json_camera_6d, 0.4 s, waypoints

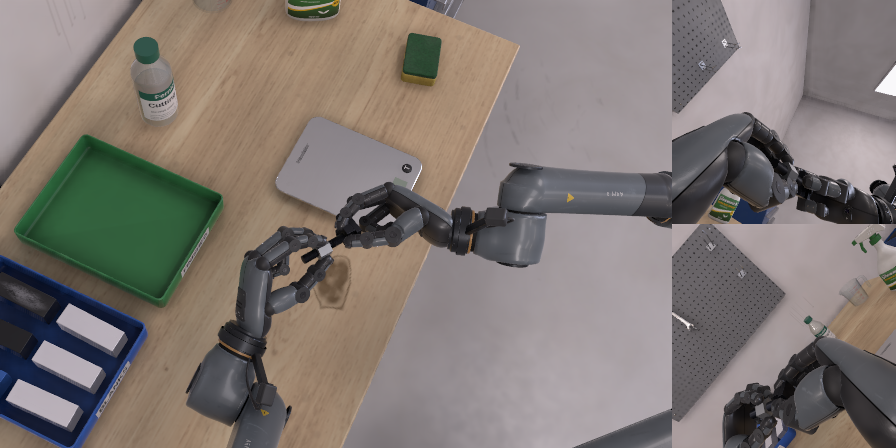R 19 13 1059, -88 43 -19, -47 -77 43, 7, tips 17 37 122, 25 61 124, 6 61 124, -14 43 57. L -23 38 1048, 84 -46 29, 36 87 34, 12, tips 16 -33 123, 25 -63 125, 6 -60 124, -14 -43 56. Camera 1223, 8 -44 -89
{"right": {"position": [0.019, 0.013, 1.059], "rotation": [-0.040, -0.470, -0.882, -0.468, -0.771, 0.432], "gripper": 0.007, "thumb": [0.017, 0.037, 0.122], "index": [0.025, 0.061, 0.124], "middle": [0.006, 0.061, 0.124], "ring": [-0.014, 0.043, 0.057]}, "left": {"position": [-0.023, 0.038, 1.048], "rotation": [0.409, 0.175, -0.896, 0.365, 0.868, 0.336], "gripper": 0.012, "thumb": [0.016, -0.033, 0.123], "index": [0.025, -0.063, 0.125], "middle": [0.006, -0.060, 0.124], "ring": [-0.014, -0.043, 0.056]}}

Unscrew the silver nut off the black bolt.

{"right": {"position": [0.021, 0.013, 1.059], "rotation": [0.113, -0.263, -0.958, -0.434, -0.881, 0.191], "gripper": 0.001, "thumb": [0.020, 0.058, 0.113], "index": [0.024, 0.048, 0.119], "middle": [0.006, 0.052, 0.120], "ring": [-0.013, 0.043, 0.057]}, "left": {"position": [-0.022, 0.040, 1.049], "rotation": [0.285, -0.093, -0.954, 0.479, 0.876, 0.057], "gripper": 0.000, "thumb": [0.019, -0.046, 0.119], "index": [0.024, -0.056, 0.123], "middle": [0.006, -0.057, 0.123], "ring": [-0.013, -0.043, 0.056]}}
